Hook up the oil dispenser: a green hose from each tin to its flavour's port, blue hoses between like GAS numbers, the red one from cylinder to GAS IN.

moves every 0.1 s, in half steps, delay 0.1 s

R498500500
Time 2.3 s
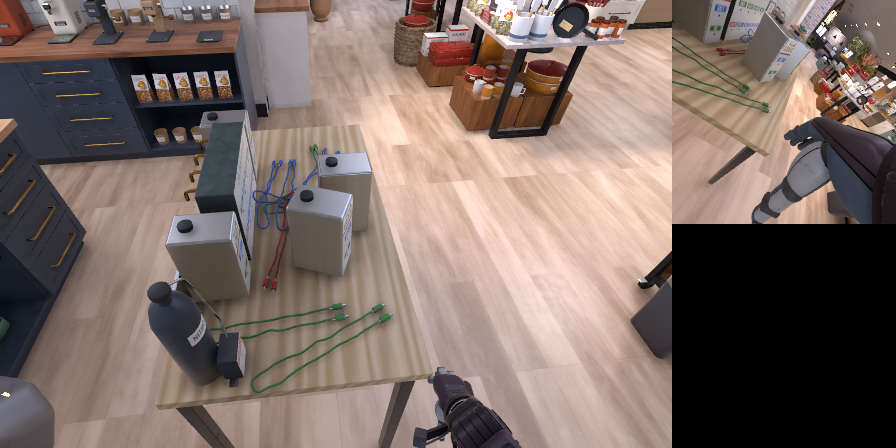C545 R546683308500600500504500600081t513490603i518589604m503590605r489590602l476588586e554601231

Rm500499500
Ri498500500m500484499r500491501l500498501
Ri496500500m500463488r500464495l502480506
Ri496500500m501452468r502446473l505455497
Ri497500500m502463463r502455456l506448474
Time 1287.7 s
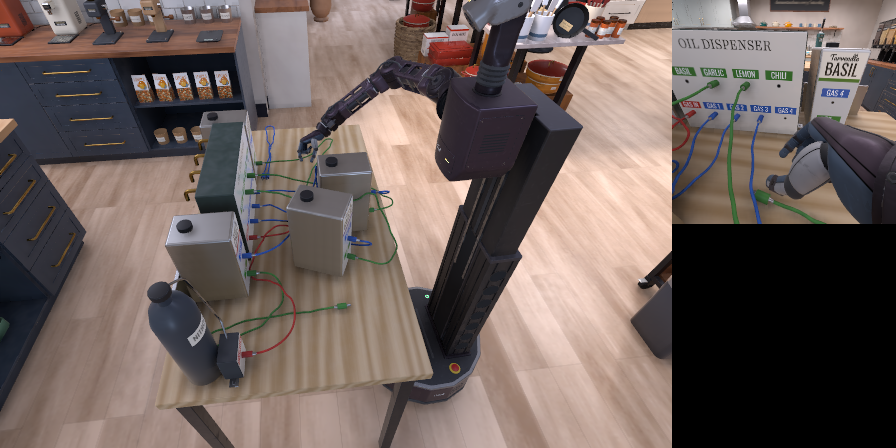C545 R471707540490578438401497513015t513520605i513559605m505536562r492534555l482533551e552635567

R501526496
R499536496
R499548496
R499556496
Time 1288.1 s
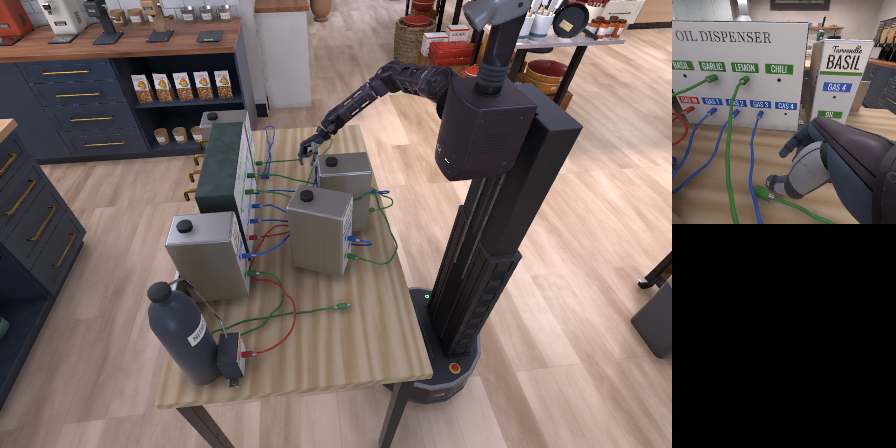C545 R470712540490578438401497513015t513520605i513559605m505536562r492534555l482533551e550639566

R499560494
R499558494
R501554494
R501544496
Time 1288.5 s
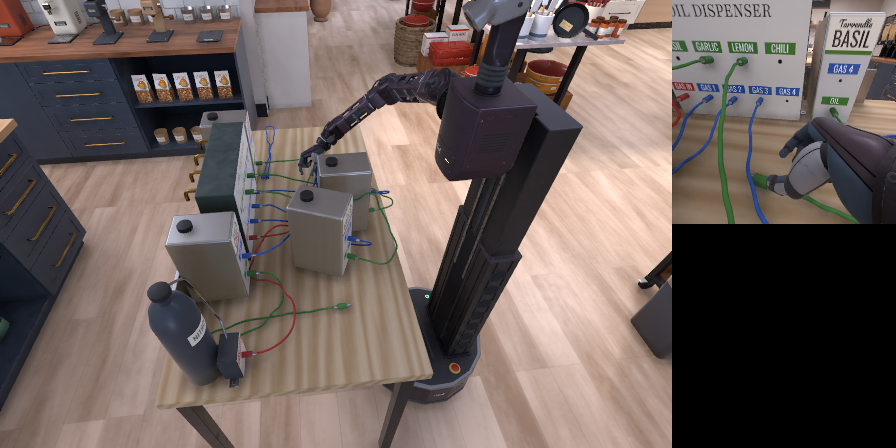C545 R470724539490577438401498513015t513520605i513559605m505536562r492534555l482533551e548649561

R501532496
R502522498
hold
hold
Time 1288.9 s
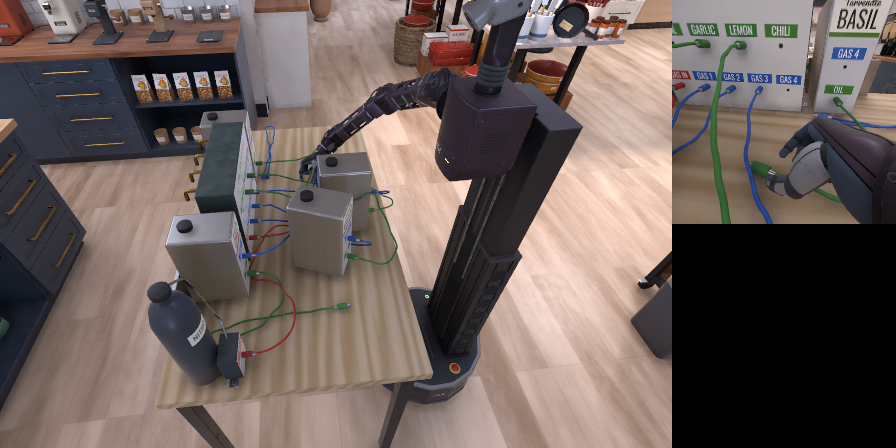C545 R470732539490578438401498513015t513520605i513559605m505536562r492534555l482533551e546655557

R500498498
hold
hold
R499506496
R497514494
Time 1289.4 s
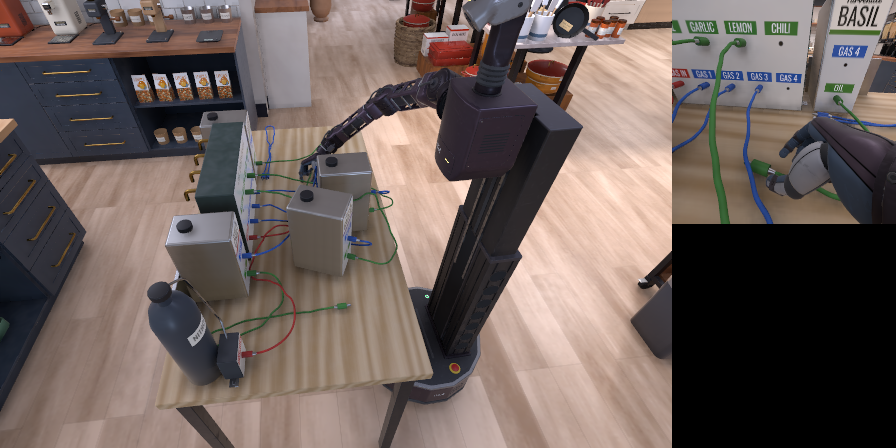C545 R470732539490578438401498513015t513520605i513559605m505536562r492534555l482533551e546656556

R492524491
R490528488
R491526483
R494518481
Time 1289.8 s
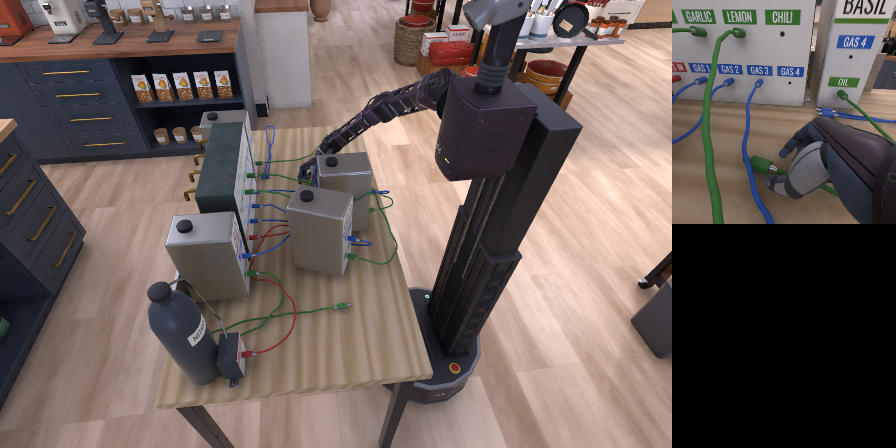C545 R468737537490578438401498513015t513520605i513559605m505536562r492534555l482533551e544660552

R498510478
R498504480
R499502484500500502500
R500500488
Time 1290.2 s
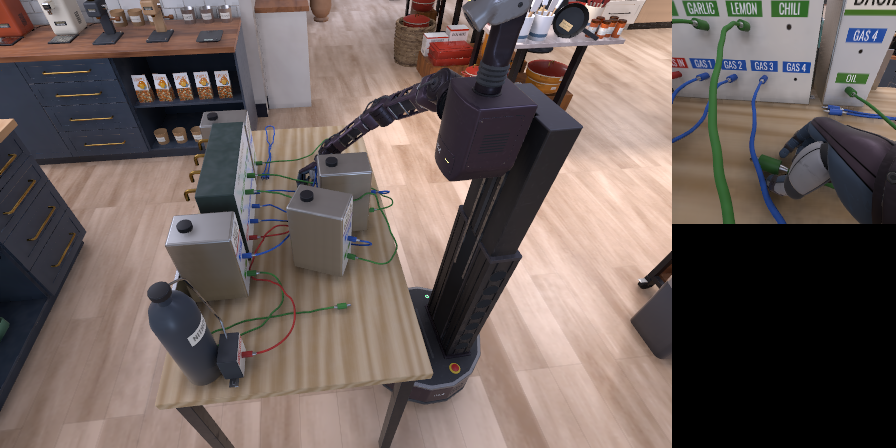C545 R467739534490578438401497513015t513520605i513559605m505536562r492534555l482533551e542662549

hold
R501498496
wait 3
R502500498
R501500496t500505500i500495500
hold
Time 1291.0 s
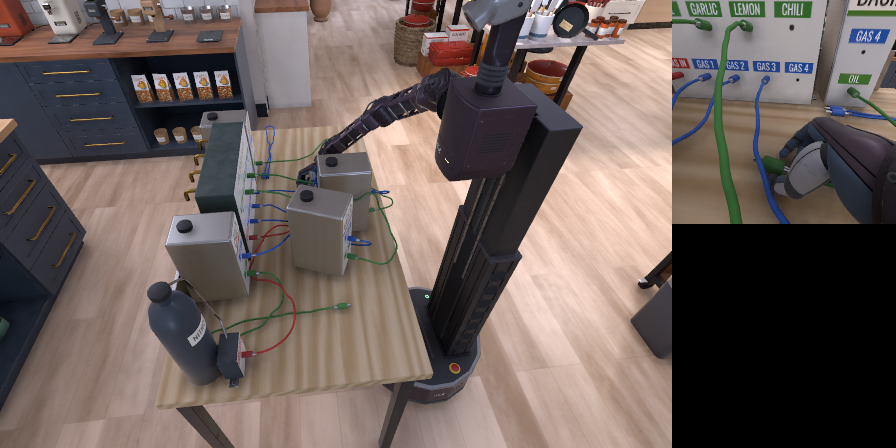C545 R467740533489578438401497513015t513520605i513559605m505536562r492534555l482533551e542662549

R501500496t500505500i500495500
Rt499505500i500495500
Rt499505500i500495500
Rt499505500i500494500
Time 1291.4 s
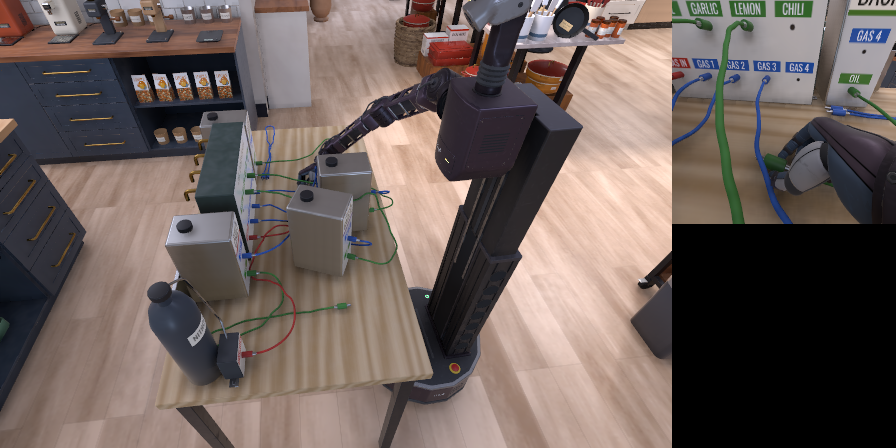C545 R467740532489578438401497513008t513525605i513554606m505536562r492534555l482533551e542663549

Rt500511496i502489496m500500499r500500499l500500499
Rt502522491i504478490m500500498r500500498l500500498
Rt503530485i506471484m500500497r500500497
R501498504t502523490i503479490l501500498
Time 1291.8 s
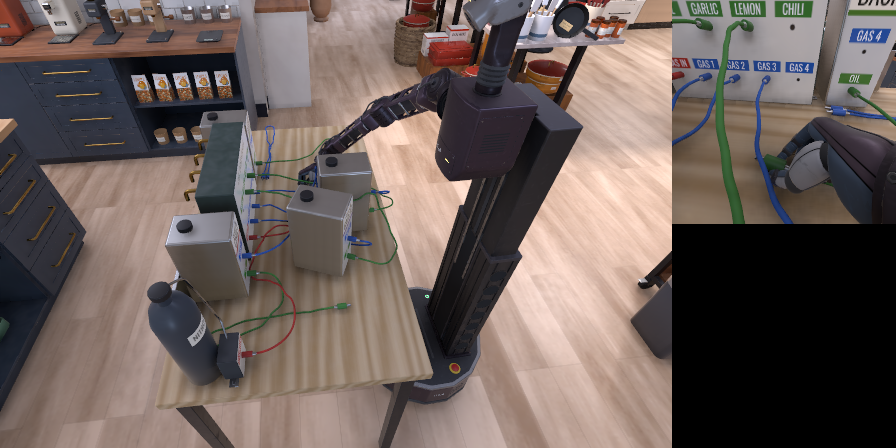C545 R467740532489578438401497513005t513526605i514551605m505536561r492534554l482533550e542663549

R502496512t501513495i500487495m500500497r500500498l501500498
R504490522t501513496r500500498
R505482527m500500497r500500498l500500498
R505462527i502487495r500500498l500500498
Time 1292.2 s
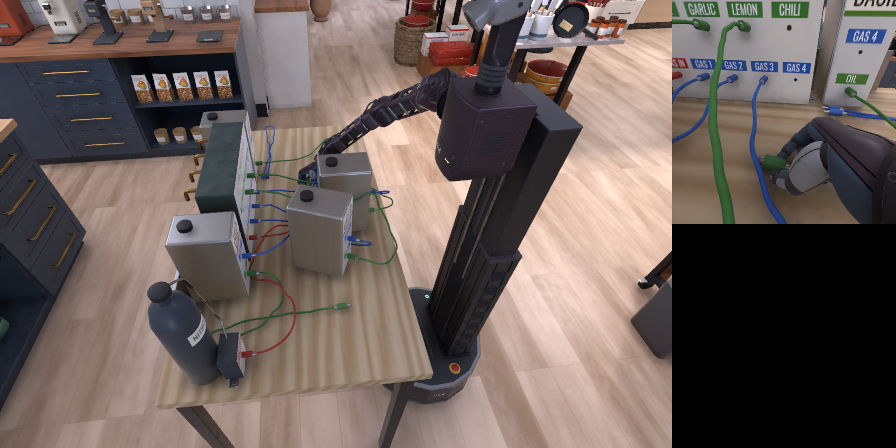C545 R467739535489578438401497513005t513526604i513551605m505536558r492533552l483533547e543662549

R505446524
R505446517t502514496m500500498r500500498l500500498
R504456511t503517494i503485494m500500498r500501498
R503474506t503521492i503482492m500500498l500501498
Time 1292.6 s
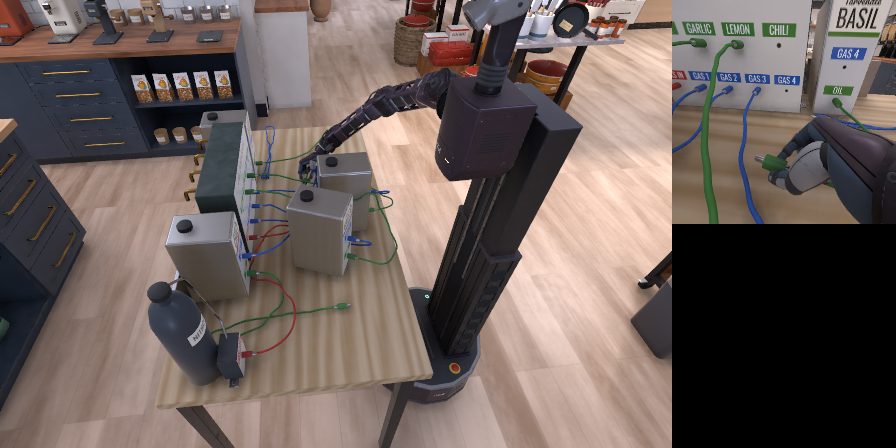C545 R468731540489578438401497513005t513526604i513551605m505536556r492533550l482533545e545655556

Rt502514496i502488496m500501498
Ri501488496r499501499
Rl500501499
hold
